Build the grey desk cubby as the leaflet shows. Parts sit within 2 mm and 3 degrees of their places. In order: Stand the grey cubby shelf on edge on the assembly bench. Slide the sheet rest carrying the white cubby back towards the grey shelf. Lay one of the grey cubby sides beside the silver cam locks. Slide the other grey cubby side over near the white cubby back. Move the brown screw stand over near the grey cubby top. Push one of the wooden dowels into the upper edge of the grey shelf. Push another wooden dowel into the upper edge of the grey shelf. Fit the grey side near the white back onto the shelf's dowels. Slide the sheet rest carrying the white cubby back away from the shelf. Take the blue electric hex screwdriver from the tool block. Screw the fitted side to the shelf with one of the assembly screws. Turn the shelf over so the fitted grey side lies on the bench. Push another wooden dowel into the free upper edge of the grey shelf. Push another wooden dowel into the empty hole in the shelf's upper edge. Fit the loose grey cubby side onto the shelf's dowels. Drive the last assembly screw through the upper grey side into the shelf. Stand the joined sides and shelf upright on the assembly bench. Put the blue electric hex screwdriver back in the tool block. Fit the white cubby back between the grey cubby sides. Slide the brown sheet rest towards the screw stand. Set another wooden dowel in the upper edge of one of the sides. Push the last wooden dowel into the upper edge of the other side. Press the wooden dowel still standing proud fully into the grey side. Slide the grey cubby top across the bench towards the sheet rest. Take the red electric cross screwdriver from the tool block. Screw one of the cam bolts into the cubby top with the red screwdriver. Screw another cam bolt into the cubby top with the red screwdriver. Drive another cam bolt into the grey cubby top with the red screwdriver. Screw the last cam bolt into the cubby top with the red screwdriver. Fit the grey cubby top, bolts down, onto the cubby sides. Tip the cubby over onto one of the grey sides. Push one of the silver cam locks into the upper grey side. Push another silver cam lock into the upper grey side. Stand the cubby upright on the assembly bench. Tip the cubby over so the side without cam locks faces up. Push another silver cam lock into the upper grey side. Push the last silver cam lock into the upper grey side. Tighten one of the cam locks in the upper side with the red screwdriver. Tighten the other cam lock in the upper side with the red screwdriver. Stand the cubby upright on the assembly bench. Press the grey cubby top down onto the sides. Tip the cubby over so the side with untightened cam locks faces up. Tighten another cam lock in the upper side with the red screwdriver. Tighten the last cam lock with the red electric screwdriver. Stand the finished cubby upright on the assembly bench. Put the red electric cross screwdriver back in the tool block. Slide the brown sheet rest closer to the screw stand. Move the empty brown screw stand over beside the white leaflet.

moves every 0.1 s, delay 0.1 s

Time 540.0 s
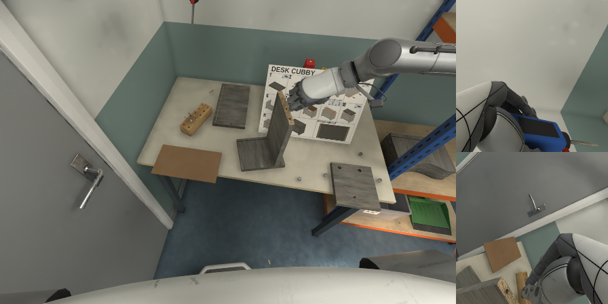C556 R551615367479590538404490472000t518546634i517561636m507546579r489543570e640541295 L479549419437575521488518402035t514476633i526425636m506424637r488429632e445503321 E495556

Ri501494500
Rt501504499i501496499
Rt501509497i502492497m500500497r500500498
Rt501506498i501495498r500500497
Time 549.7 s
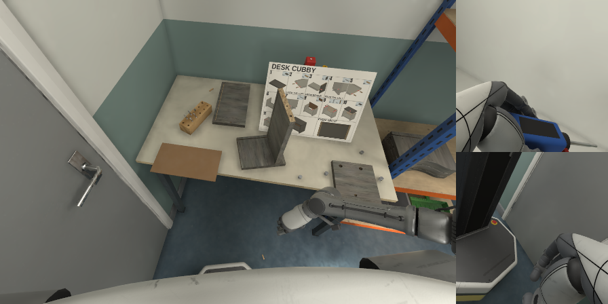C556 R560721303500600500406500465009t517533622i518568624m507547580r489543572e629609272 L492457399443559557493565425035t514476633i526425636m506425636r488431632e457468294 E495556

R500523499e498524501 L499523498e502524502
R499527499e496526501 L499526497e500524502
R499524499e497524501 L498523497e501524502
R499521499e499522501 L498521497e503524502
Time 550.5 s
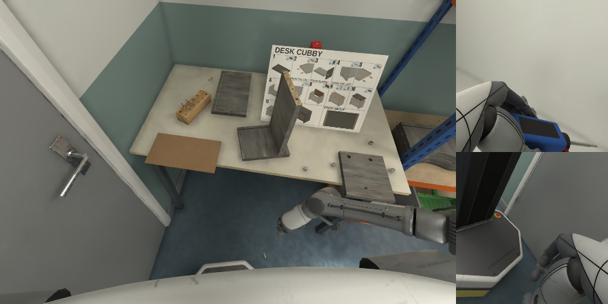C556 R560723303500600500406500465009t517533622i518568624m507547580r489543572e628610272 L492458399443559557493565425035t514476633i526425636m506425636r488431632e456468294 E495556

R499520499e499522502 L498520498t514441465e503525502
R499520500e499522501 L498520498e503524502
R499520499e499522501 L498519497e503524502
R499520499e499522501 L499519497e504524502
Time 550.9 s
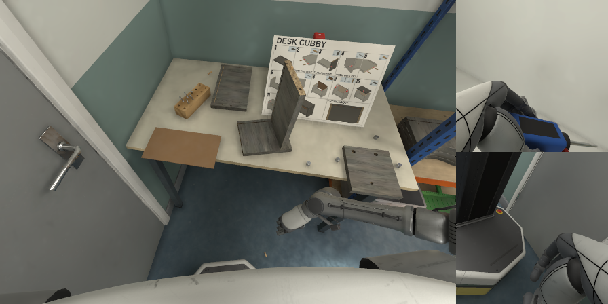C556 R560723303500600500406500465009t517533622i518568624m507547580r489543572e628610272 L492458399443559557493565425035t514476633i526425636m506425636r488431632e456468294 E495556

R500521499e499522501 L499520497e503524502
R500521499e499522501 L499521497e503524502
R499520499e500522501 L498520498e503524502
R499520500e499522501 L498520498e504524502
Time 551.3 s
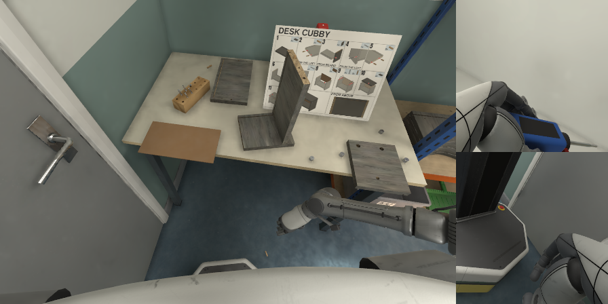C556 R560723303500600500406500465009t517533622i518568624m507547580r489543572e628610272 L492458399443559557493565425035t514476633i526425636m506425636r488431632e456468295 E495556

R499520500e499522501 L498519497e504524501
R499521499e500523501 L499520497e504524502
R500521499e500522501 L499520497e503525502
R500521499e499522501 L499521498t514441465i496536484e503525502
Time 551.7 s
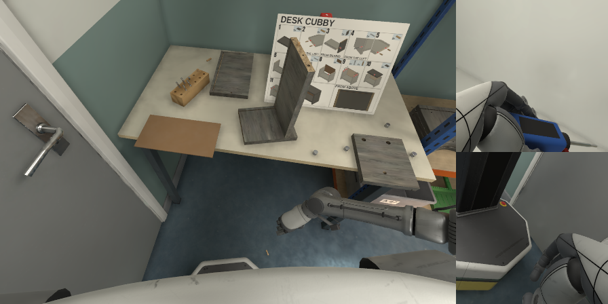C556 R560723303500600500406500465009t517533622i518568624m507547580r489543572e628610273 L492458399443559557493565425035t514476633i526425636m506425636r488431632e457468295 E495556

R500520499e499522501 L498520498t514441465e503524502
R499521499e499522501 L498520498t514441465e503523502
R499520499e499522501 L498519497t514441465e503523502
R499520499e499522501 L499519497t514441465e504524502
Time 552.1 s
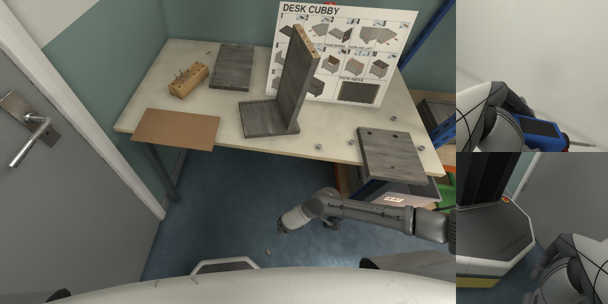C556 R560723303500600500406500465009t517533622i518568624m507547580r489543572e628610273 L492458399443559557493565425035t514476633i523425636m506425636r488431632e456468295 E495556

R500520499e500522500 L499519498t514441465e504524502
R500521499e499522501 L499520498t514441465e503524502
R500520500e499522501 L499520498t514441465e503523502
R499518500e500521501 L499518497t514441465e504523501
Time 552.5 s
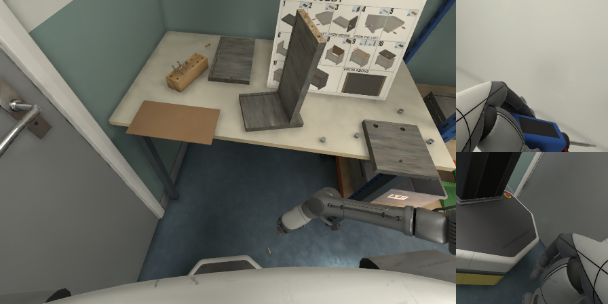C556 R560723303500600500406500465009t517533622i518568624m507547580r489543572e628610273 L492458399443559557493566425035t514476633i523425636m506425636r488431632e457468295 E495556

R499514499e502519501 L499514497t514441465e506523501
R500510499e502514501 L499510497t514441465e506519501
R500506500e501508501 L499505498t514441465e504512502
L498501498t514441465e502505502
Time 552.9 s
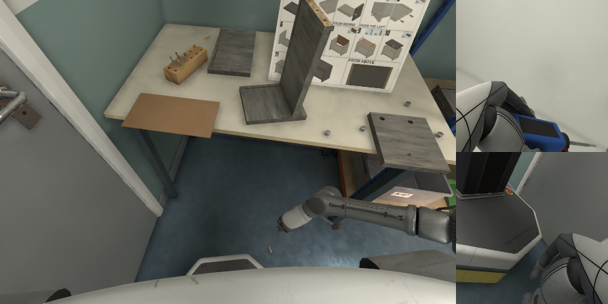C556 R560721303500600500406500465009t517533622i518568624m507547580r489543572e629610272 L492456399443559557493565425035t514476633i523425636m506425636r488431632e458469294 E495556

Lt514441465e502502502
Lt514441465
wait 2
R500500499
R500502499e499504500 L498501498e503505501
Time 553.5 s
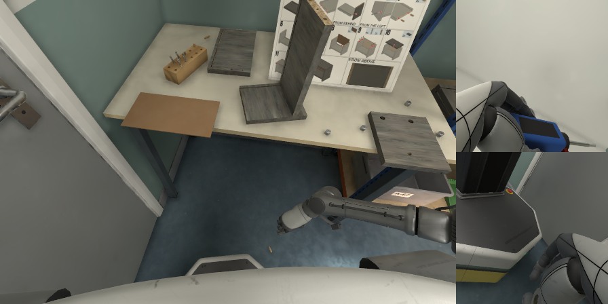C556 R560721303500600500406500465009t517533622i518568624m507547580r489543572e629610273 L492456399443559557493565425035t514476633i523425636m506425636r488431632e458469295 E495556

R499506499e499508501 L498505498e503509501
R499510499e499512501 L499510498e503514502
R500514500e500516501 L499514498e503518502
R500519500e500520501 L499519498e503522502
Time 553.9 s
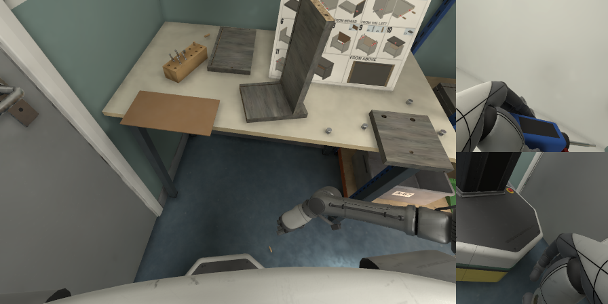C556 R560721303500600500406500465009t517533622i518568624m507547580r489543572e629610273 L492456400443559557493566425035t514476633i523425636m506425636r488431632e458469295 E495556

R500523499e499523501 L499522497e502524501
R499526499e497525501 L499525497e500524502
R499526499e496525501 L498525498e500523502
R500522500e498523500 L498522498e501523502
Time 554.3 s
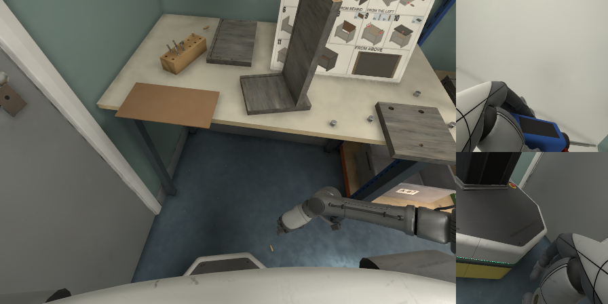C556 R560722303500600500406500465009t517533622i518568624m507547580r489543572e628611273 L492457399443559557493566425035t514476633i523425636m506425636r488431632e457469295 E495556

R500520500e500522500 L499520498e503524502
R500520499e500522501 L499519497e503524502
R499521499e499522501 L499520498e503524502
R500520500e500521501 L499519498e503523502
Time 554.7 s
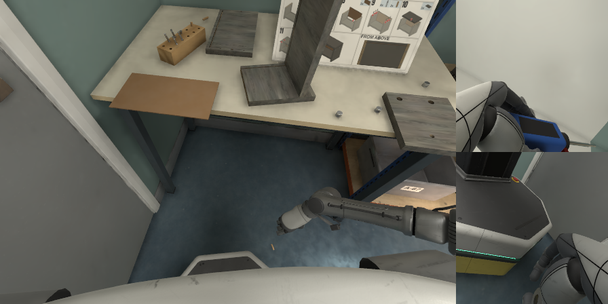C556 R560723303500600500406500465009t517533622i518568624m507547580r489543572e628611273 L492458399443559557493566425035t514476633i523425636m506425636r488431632e457469295 E495556

R500520500e499522501 L499520498e503523502
R500520499e500522500 L499520498e503523501
R499521499e499523500 L499521498e502524501
R499521500e499522501 L499520498e503524502
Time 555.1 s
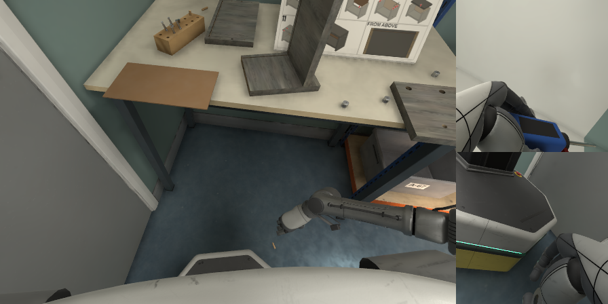C556 R560723303500600500406500465009t517533622i518568624m507547580r489543572e628611273 L492458400443559557493565425035t514476633i523425636m506425636r488431632e457469295 E495556

R499520500e499522501 L498519498e503524502
R500520500e499522501 L498520498e502523501
R500520499e500522500 L499520497e502523501
R500520499e500521500 L499519497e503523502
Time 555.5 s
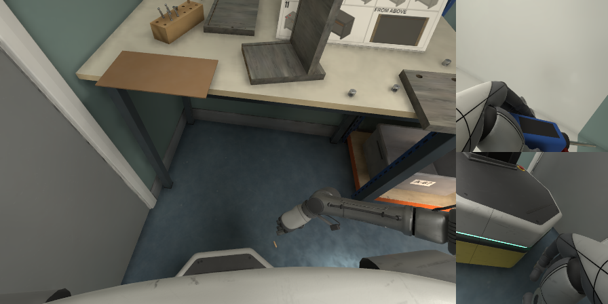C556 R560723303500600500406500465009t517533622i518568624m507547580r489543572e628611273 L492458400443559557493565425035t514476633i523425636m506425636r488431632e457469295 E495556

R500521499e499522501 L499520498e503524502
R500520500e499522501 L499520499e503524502
R499520500e499522501 L499520498e503523502
R499521500e499522500 L499520498e502523501
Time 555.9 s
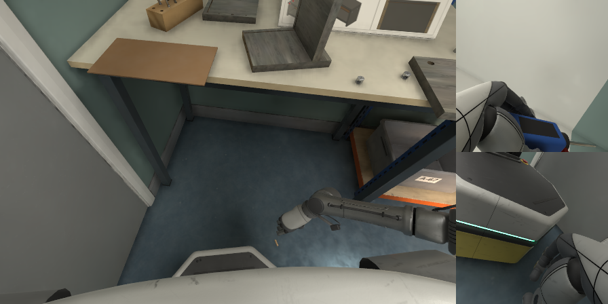C556 R560723303500600500406500465009t517533622i518568624m507547580r489543572e628611273 L492458400443559557493565425035t514476633i523425636m506425636r488431632e457469295 E495556

R500520499e500522500 L499518498e503523501
R500520500e499522500 L499519498e503523502
R500520500e499521501 L499519498e502523502
R500519500e500521501 L499519498e502523501
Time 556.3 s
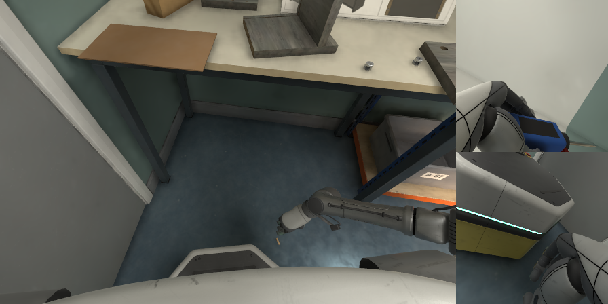C556 R560723303500600500406500465009t517533622i518568624m507547580r489543572e628611273 L492458400443559557493566425035t514476633i523425636m506425636r488431632e457469295 E495556

R500520499e500522501 L499520498e503523501
R500520499e500522500 L499520498e503523501
R499520500e499522501 L499520498e502523502
R500519500e500521501 L499519498e502523502
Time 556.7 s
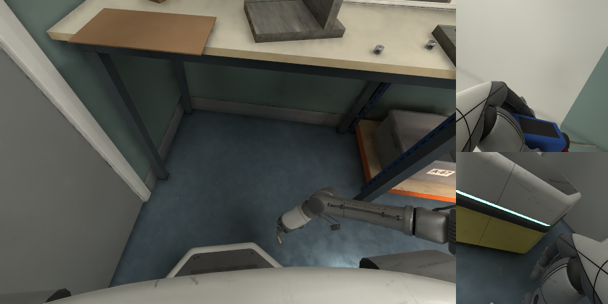C556 R560723303500600500406500465009t517533622i518568624m507547580r489543572e628611273 L492458400443559557493565425035t514476633i523425636m506425636r488431632e457469295 E495556

R500518500e501520501 L499516498e504523501
R500514500e503518500 L499512498e506522500
R500509500e502513500 L499508498e505516501
R500504499e500507500 L498504498e502509501
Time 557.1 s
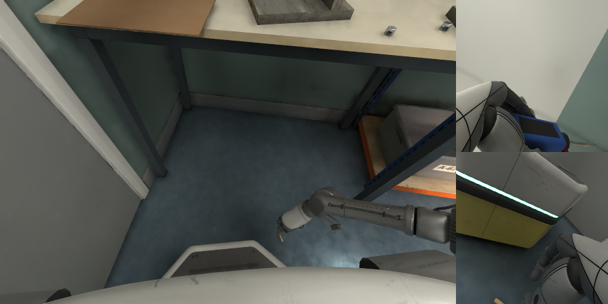C556 R560721303500600500406500465009t517533622i518568624m507547580r489543572e629610273 L492457400443559557493565425035t514476633i523425636m506425636r488431632e458469295 E495556

hold
R499500500
hold
hold
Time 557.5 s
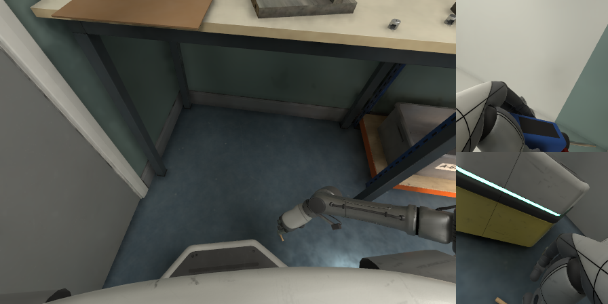C556 R560721303500600500406500465009t517533622i518568624m507547580r489543572e629610273 L492456400443559557493566425035t514476633i523425636m506425636r488431632e458469295 E495556

hold
R500512500
R499525500
R499532500
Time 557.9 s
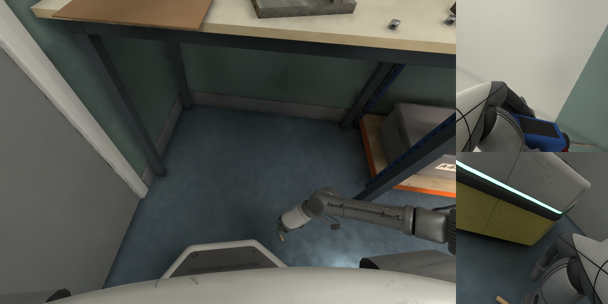C556 R560724303500600500406500465009t517533622i518568624m507547580r489543572e628611273 L492456400443559557493565425035t514476633i523425636m506425636r488431632e458469295 E495556

R499530501
R500524501
R500517500
R499509500
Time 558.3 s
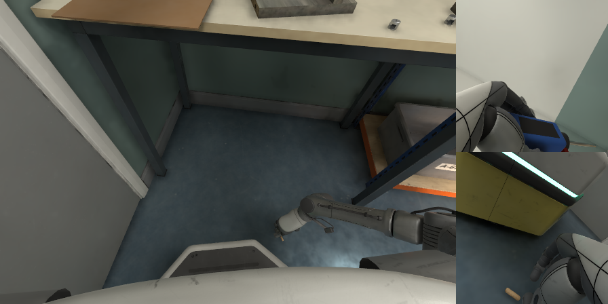C556 R560736304500600500406500465009t517533622i518568624m507547580r489543572e620619274 L492456400443559557493565425035t514476633i523425636m506425636r488431632e458469295 E495556

hold
hold
hold
hold
hold
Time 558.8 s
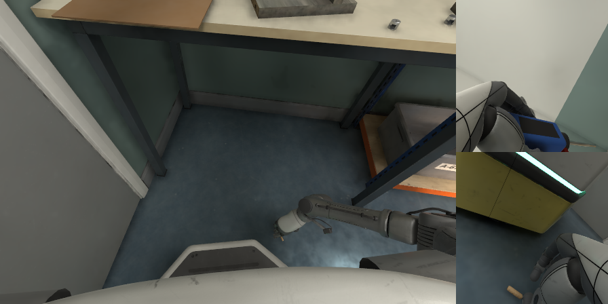C556 R559737304500600500406500465009t517533622i518568624m507547580r489543572e618620274 L492456400443559557493565425035t514476633i523425636m506425636r488431632e458469295 E495556

R501500501
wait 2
R500499500
hold
R500501500
R498509500500501500500
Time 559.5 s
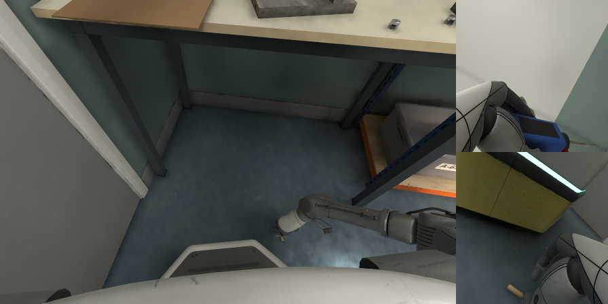C556 R560738304500600500406500465009t517533622i518568624m507547580r489543572e618620274 L492456400443559557493565425035t514476633i523425636m506425636r488431632e458469295 E495556

R496517499500502500500
R497518499
R498514500501501500500
R499510501
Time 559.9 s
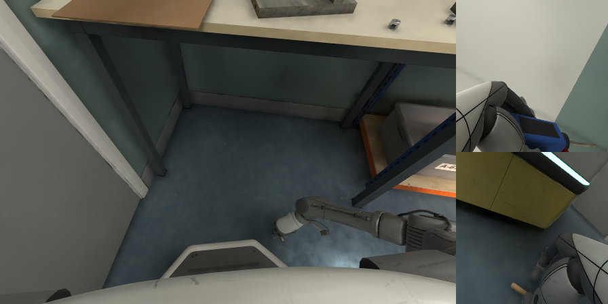C556 R559743304500600499406500467009t517533622i518568624m507547580r489543572e614624274 L492456400443559557493565425035t514476633i523425636m506425636r488431632e458469295 E495556

R499507500
R499504500
R500501500
hold
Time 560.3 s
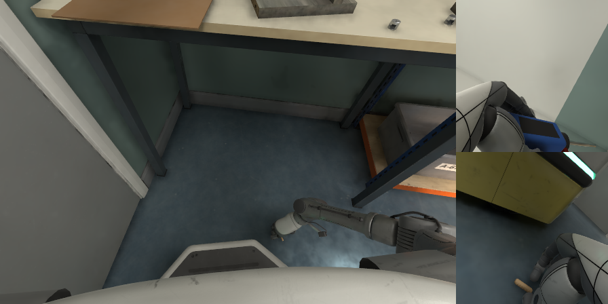C556 R558747304500600500405500467009t517533622i518568624m507547580r489543572e610626274 L492456400443559557493565425035t514476633i523425636m506425636r488431632e458469295 E495556

hold
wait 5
R500500500
Lt513441466i498536485m500522491r500507498
hold
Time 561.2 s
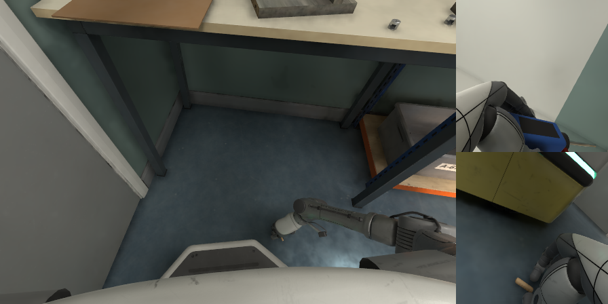C556 R559747304500600500405500467009t517533622i518568624m507547580r489543572e610626274 L492456400443559557493565425035t514476633i523425636m506425636r488431632e458469295 E495556

hold
Rt500503500i500497500
Rt501505500i500495500
hold
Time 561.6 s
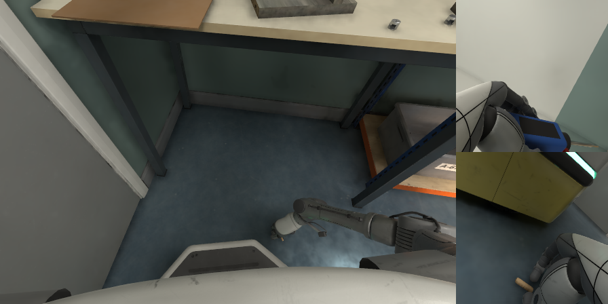C556 R559747304500600500405500467007t517534622i518567624m507547580r489543572e610626274 L492457400443559557493565425035t514476633i527426636m508425636r487432632e458469295 E495556

Rt501505500i501495500
Rt501505500i501495500
Rt501505500i501495500
Rt501505500i500495500
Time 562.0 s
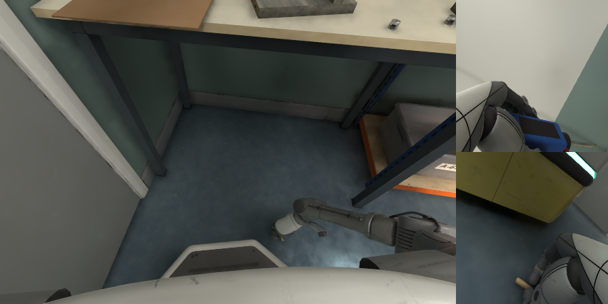C556 R559747304500600500405500467000t518540622i519561624m507547580r489543572e610626274 L492457400443559557493565425035t514476633i527426636m508425636r487432632e458469295 E495556

Rt501505500i500495500
Rt500501499i500498499r500500499
Rt500504498i501496497m500500498r500500498
Rt500505498i501496497m500500496r500500497 Lt514441465i495536484r501507498
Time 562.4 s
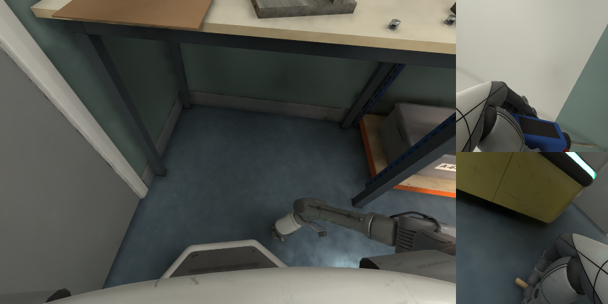C556 R559747304500600500405500467000t518542623i519559624m507547580r489543571e610626274 L492456400443559557493565425035t514476633i527426636m508425636r487432632e458469295 E495556

Rt501506498i501495498r500500497
Rm500500497r500500497 Lt514441465
Rm500500497r500500497 Lt514441466i498536485
Rm500500497r500500497 Lt514441465
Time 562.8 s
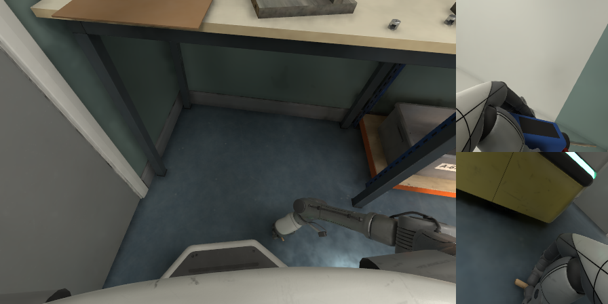C556 R559747304500600500405500467000t518542623i520559624m507547576r489543568e610626274 L492457400443559557493565425035t514476633i523425636m507425636r487433632e458469295 E495556

R500497500 Lt514441465
R500494500m500500497r500501497
R500491499
R500490499
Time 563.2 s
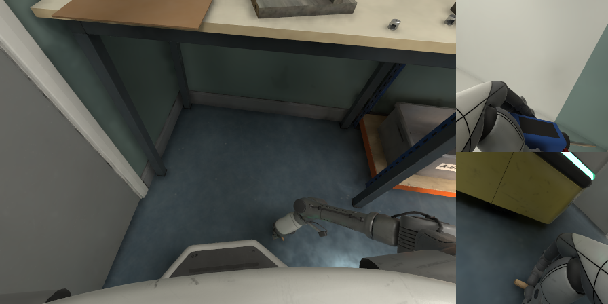C556 R559746304500600500405500467000t518542623i520559624m507547572r489544564e611626273 L492457400443559557493565425035t514476633i523425636m507425636r487433632e458469295 E495556

R500490500m500501498r500501498
R500490501
R499490500
R499490500
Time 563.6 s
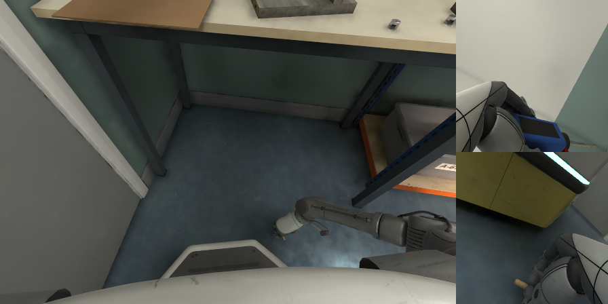C556 R558742304500600500405500467000t518542623i520559624m507548570r489545562e614624273 L492457400443559557493565425035t514476633i523425636m507425636r487433632e458469295 E495556

R500492500
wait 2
Lt514441465
Lt514441465
R500498500 L499497498t514441465
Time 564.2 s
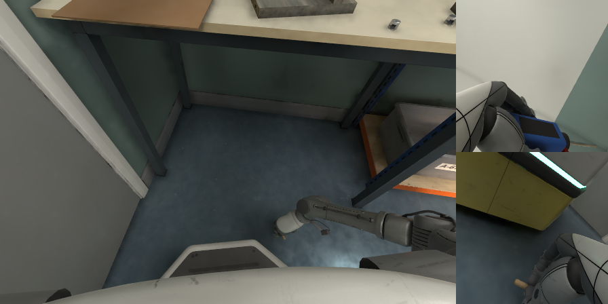C556 R558740304500600500405500467000t518542623i520559624m507548570r489545562e616622273 L492457400443559557493565425035t514476633i523425636m507425636r487433632e458469295 E495556

R500495500e499496501 L499494498t514441465e503498501
R500490500e499492501 L500490498t514441465e502493501
R500486500e499487501 L499486498t514441465e502488502
R500483499e498484501 L499482498t514441465e502484502
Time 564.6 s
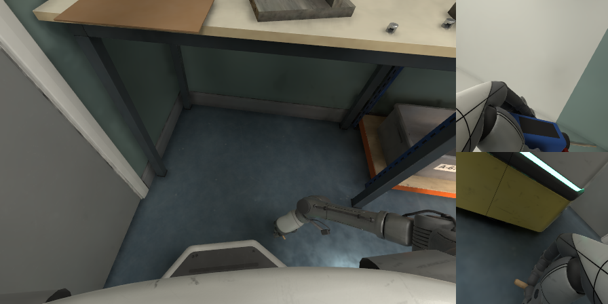C556 R558740304500600500405500467000t518542623i520559624m507548570r489545562e617623273 L492456400443559557493566425035t514476633i523425636m507425636r487433632e458470295 E495556

R500479500e499480501 L499478498t514441465m499523491e502481502
R500474500e501477500 L499473498t514441465e504480501
R500471500e504475500 L499470498t514441465e506480501
R500474499e502477500 L499473498t514441466e504480501
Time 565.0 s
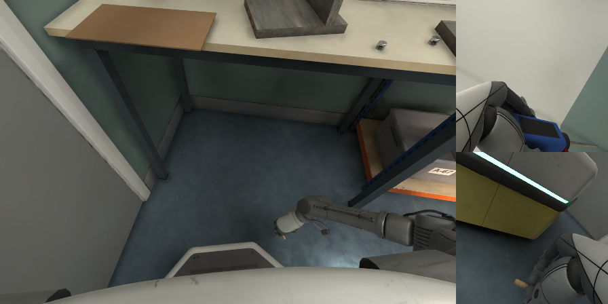C556 R558739304500600500405500467000t518542623i520559624m507548570r489545562e617623273 L492455400443559557493565425035t514476633i523425636m507425636r487433632e458470295 E495556

R500476500e500478500 L499475498t514441466e503480501
R500477499e499479500 L499477499t514441466e502480501
R500476500e499478501 L499476498t514441465e502479501
R500477500e499479501 L499477498t514441465e502479501
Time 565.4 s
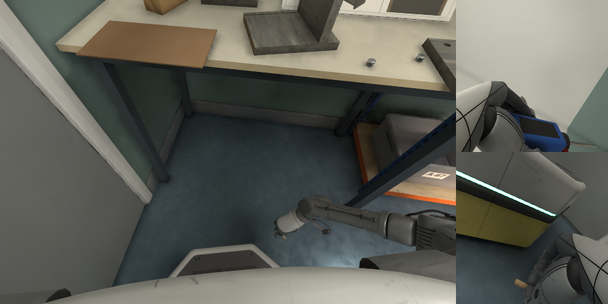C556 R559738304500600500405500467000t518542623i520559624m507548570r489545562e618622273 L492455400443559557493565425035t514476633i523425636m507425636r487433632e459470295 E495556

R500478500e498480501 L499477498t514441465e501480502
R500477499e498479501 L499477498t514441466e502480502
R499476499e499478501 L499476498t514441466e502479502
R500477500e498478501 L498476498t514441465e502479501
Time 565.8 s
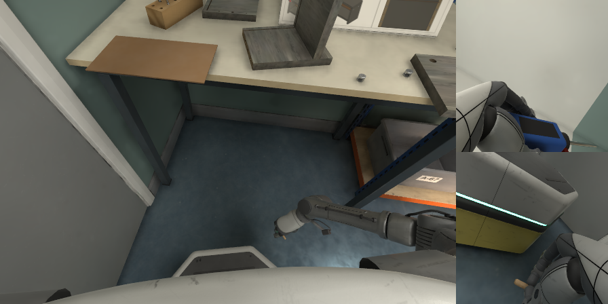C556 R559738304500600500405500467000t518542623i520559624m507548570r489545562e618622273 L492455400443559557493565425035t514476633i523425636m507425636r487433632e459470295 E495556

R500477500e499479501 L499476498t514441465e502479501
R500477500e498479501 L499477498t514441465e502480501
R500476500e499478500 L499476498t514441466e503480502
R499478500e498479501 L499477498t514441466e502480502
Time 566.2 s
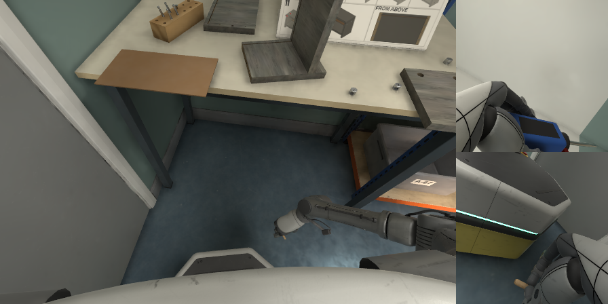C556 R559738304500600500405500467000t518542623i520559624m507548570r489545562e618622273 L492455400443559557493565425035t514476633i523425636m507425636r487433632e459470294 E495556

R499477499e499479501 L498476498t514441465e502480502
R500476500e499479501 L499476498t514441465e503480501
R500476499e500478500 L498475497t514441465e503480501
R500479500e498480501 L499477497t514441466e502480501
